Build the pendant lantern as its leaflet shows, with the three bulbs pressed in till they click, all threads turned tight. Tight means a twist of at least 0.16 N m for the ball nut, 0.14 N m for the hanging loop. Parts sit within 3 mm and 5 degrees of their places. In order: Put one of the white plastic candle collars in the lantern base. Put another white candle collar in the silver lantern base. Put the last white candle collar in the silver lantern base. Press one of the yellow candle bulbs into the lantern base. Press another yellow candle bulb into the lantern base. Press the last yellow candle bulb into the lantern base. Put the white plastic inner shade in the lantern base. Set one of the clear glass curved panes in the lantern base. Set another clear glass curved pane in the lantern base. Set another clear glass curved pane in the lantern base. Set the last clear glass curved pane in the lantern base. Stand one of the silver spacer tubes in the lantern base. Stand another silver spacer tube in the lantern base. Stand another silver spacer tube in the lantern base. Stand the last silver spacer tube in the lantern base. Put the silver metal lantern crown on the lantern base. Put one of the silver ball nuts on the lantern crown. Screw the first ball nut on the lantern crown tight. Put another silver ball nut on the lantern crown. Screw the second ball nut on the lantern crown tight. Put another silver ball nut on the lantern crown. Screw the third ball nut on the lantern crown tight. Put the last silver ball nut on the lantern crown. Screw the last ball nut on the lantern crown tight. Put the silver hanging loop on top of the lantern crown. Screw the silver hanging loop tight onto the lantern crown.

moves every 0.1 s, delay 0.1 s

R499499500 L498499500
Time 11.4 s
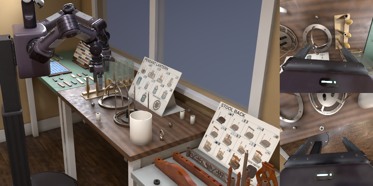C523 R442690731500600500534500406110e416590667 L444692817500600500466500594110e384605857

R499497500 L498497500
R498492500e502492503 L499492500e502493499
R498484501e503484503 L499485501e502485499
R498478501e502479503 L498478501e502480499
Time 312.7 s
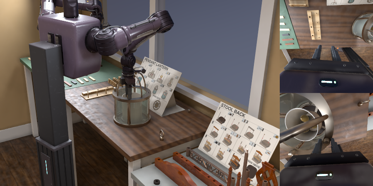C523 R486703717500600500541500409030e528587677 L434662814500600500543500410032e367575786

R500500498500493500500
R500500499500517500500
R500500499500538500500
R500500499501552500500
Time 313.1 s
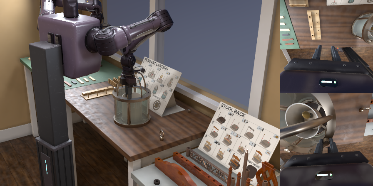C523 R486703717500600499530499405022e528587677 L434661814500600500543500410032e367575786

R500500499501558500500
R500500499500559500500
R500500499500558500500
R500500499500558500500e505512494
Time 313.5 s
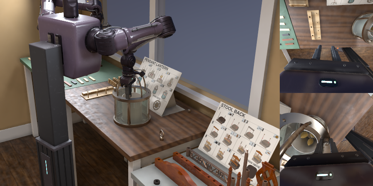C523 R486703717500600500454500411022e531592674 L434662814500600500543500410032e367575786

R500500499500558500500
R500500499500558500500
R500500499501558500500e503513495
R500500499501558500500
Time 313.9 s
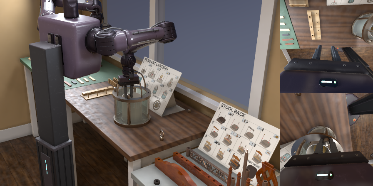C523 R486703717500600500402500481022e532598672 L434662814500600500543500410032e367576786

R500500498500558500500
R500500498500558500500e502510497
R500500498500558500500
R499500499500558500500
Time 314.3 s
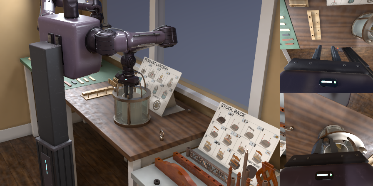C523 R486703717500600500431500572022e534605669 L434661814500600500543500410032e367576786

R499500499500558500500e501509498
R499500499500558500500e499498503
R499500499500558500500
R499500499500558500500e500499501
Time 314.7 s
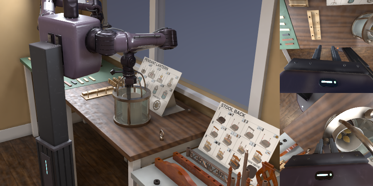C523 R486703717500600500502500600022e534606669 L435662814500600500543500410032e367576786

R499500499500558500500e499496503
R499500499500558500500
R499500499500559500500e500503500
R499500499500558500500e500499501
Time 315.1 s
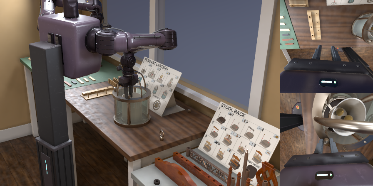C523 R486703717500600500586500551022e534606669 L435661814500600500543500410032e367575786

R499500499500558500500
R500500499500556500510e500508498
R500500499500544500508
R500500499501528500500
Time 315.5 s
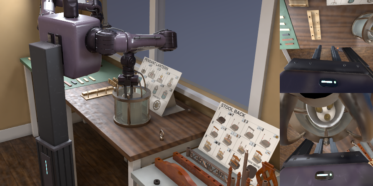C523 R486703717500600499597500474022e534609668 L434662814500600500543500410032e367575786

R500500499501503500500
R500500499500479500500
R500499499500459500500e499492504
R500499499500447500500
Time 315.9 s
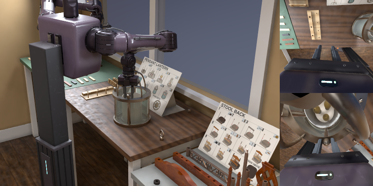C523 R486703717500600500600500498030e534608668 L434662814500600500543500410032e367575786

R500500498500443500500e498489505
R499500498500442500500
R500499498500442500500
R500499498500442500500e498486505
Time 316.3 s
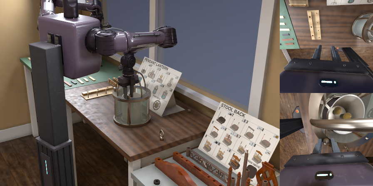C523 R486703717500600500572500569030e533604670 L434662814500600500543500410032e367576786

R500499499500442500500
R500499499501442500500
R500500498500442500500e497488505
R500499498500442500500
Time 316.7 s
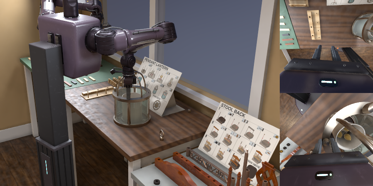C523 R486703717500600500492500600030e533599672 L434662814500600500543500410032e367575786

R500499499500442500500
R500500499500442500500e495486507
R500500498500442500500
R500499498500442500500
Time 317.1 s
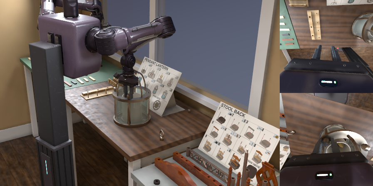C523 R486703717501600500417501556030e530593675 L434661814500600500543500410032e367575786

R500499498500442501500e498494501
R500499499500442501500
R500500498501442500500e499498501
R500499499501442500500e501501499
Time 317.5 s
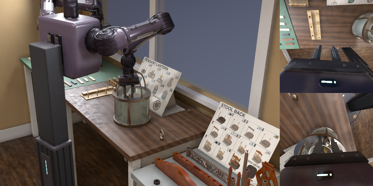C523 R486703717500600500405500470030e529589676 L434662814500600500543500410032e367576786

R500500498500442500500e501502499
R500499499500442500500e500501500
R500499499500442500500e500501501
R500500498500442500482e500501501
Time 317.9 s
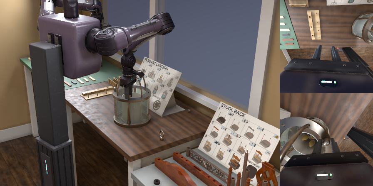C523 R486703717500600500464500407030e529589676 L434662814500600500543500410032e367576786

R500500498500442500500
R500499498500446500500
R500499499500467500500
R499500499500489500500
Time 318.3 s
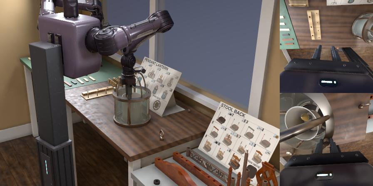C523 R486703717500600500543500410022e528586677 L434662814500600500543500410032e367575786

hold
hold
hold
hold
R499500499500525500500
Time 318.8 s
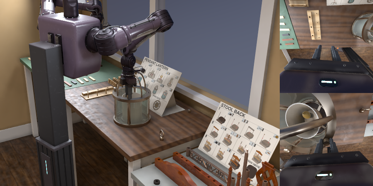C523 R486703717500600500547500412022e527586678 L435662814500600500543500410032e367575786

R499500499500550500500
R499500499500558500500
R499500499500559500500
R499500499501559500500
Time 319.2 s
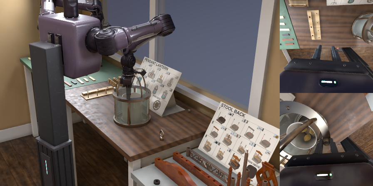C523 R486703717500600500468500405022e530592675 L435662814500600500543500410032e367575786

R499500499501559500500e504513495
R499500499501559500500
R499500499501559500500
R500500499501559500500
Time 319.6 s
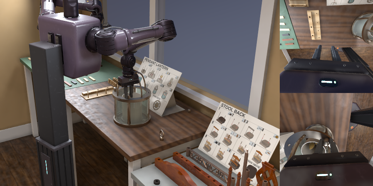C523 R486703717500600500406500466022e532598672 L435662814500600500543500410032e367575786

R500500499500559500500e503512495 Le504501501
R500500499500558500500
R500500499500558500500
R500500499500559500500
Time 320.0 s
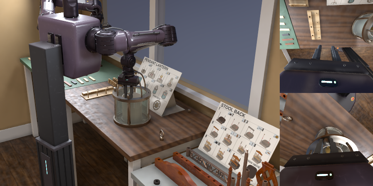C523 R486703717500600500409500542022e533602670 L434662814500600500543500410032e367576786

R500500499500558500500e501510497
R500500499500558500500
R500500499500558500500e500501500
R500500499500558500500e499498502
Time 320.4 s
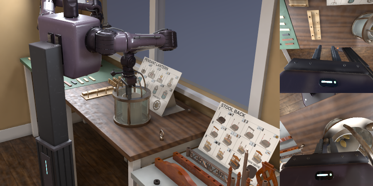C523 R486703717500600500477500597022e534607668 L434662814500600500543500410032e367576786

R500500499500558500500e499499502
R500500499500559500500e499499502
R500500499500558500500
R500500499500558500500e500502500
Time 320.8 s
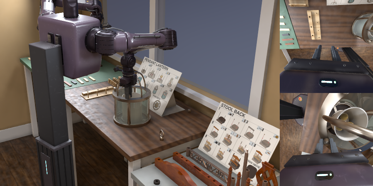C523 R486703717500600500570500572022e534607668 L434661814500600500543500410032e367575786

R500500499500558500500e499496503
R500500499500558500500
R500500499500556500510
R500500498500546500508e500507498
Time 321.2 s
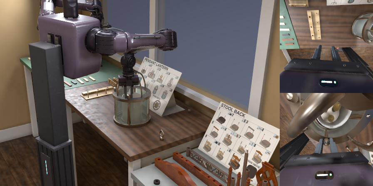C523 R486703717500600500600500502022e534607668 L434662814500600500543500410032e367576786

R500500498500531500500
R500500499500507500500
R500500499500483500500
R499499498500462500500
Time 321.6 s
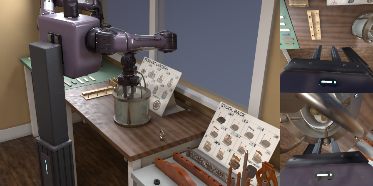C523 R486703717500600500596500472030e534609668 L434662814500600500543500410032e367575786

R500499498500448500500e499488505
R500500498500443500500
R500499499500442500500
R500499499500442500500e498488506
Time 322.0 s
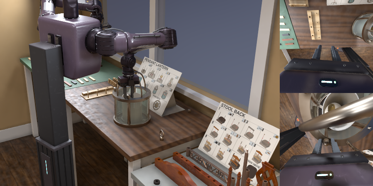C523 R486703717500600500588500548030e534606669 L434662814500600500543500410032e367576786

R499500498500442500500
R500500498500442500500
R500499498500442500500e498488504
R500499499501442500500
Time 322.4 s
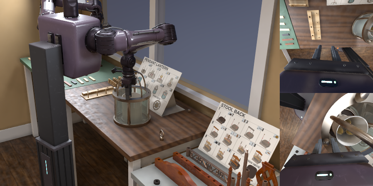C523 R486703717500600499517500599030e533601671 L434662814500600500543500410032e367575786

R500499498500442500500e496486506
R500499498500442500500
R500499499500442500500
R500500499500442500500e494486508
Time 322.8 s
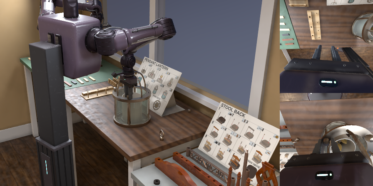C523 R486703717500600500434500575030e531595674 L434662814500600500543500410032e367576786

R500500499500442500500
R500499498500442501500
R500499498500442501500e500498499
R500499499501442500500e501503498
